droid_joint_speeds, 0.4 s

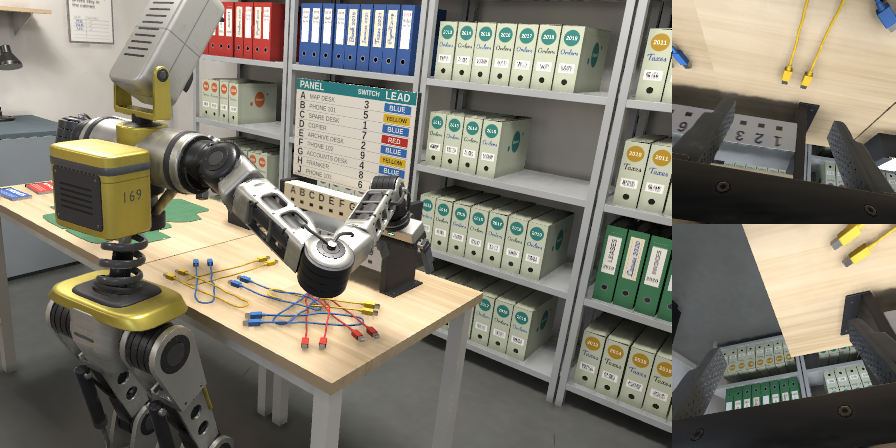R joints -39 62 49 121 64 -78 19, 361 -485 184, 50 -9 -86, 17 98 0, 110. L joints 75 27 -83 126 49 -93 79, 400 27 186, 49 -13 -86, 26 97 0, 83. Torso joints 443. Base. Camera -805 -940 647, 84 46 -30, 50 -86 7

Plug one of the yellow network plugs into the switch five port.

[0.00, 0.00, 0.00, 0.00, 0.00, 0.00, 0.00, 0.00, -0.27, -0.06, -0.23, -0.62, -0.50, 0.59, -0.22, 0.74, -0.001, 0.000, 0.000, 0.000]
